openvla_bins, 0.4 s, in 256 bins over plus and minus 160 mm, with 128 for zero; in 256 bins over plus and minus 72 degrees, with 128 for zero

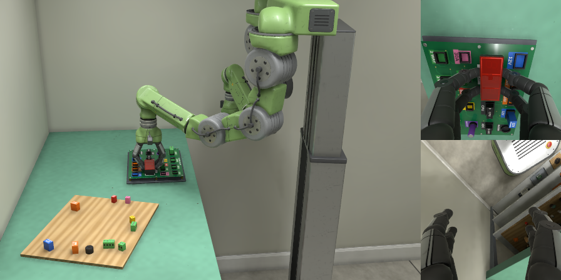R 87 -32 2161, -2 93 36, -54 30 -79, 126, tips 18 -74 147, 18 74 147, -18 74 147, -18 -74 147. L -222 88 1839, -2 93 37, -99 3 -14, 32, tips 18 24 146, 18 -24 146, -18 -24 146, -18 24 146. Base. Camera 805, 2 -93 -37

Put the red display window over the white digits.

128 128 128 128 128 128 255 128 128 128 128 128 128 128 128 128 128 128 128 128 132 129 128 128 128 37 128 134 130 128 119 130 128 119 130 128 137 130 128 128 128
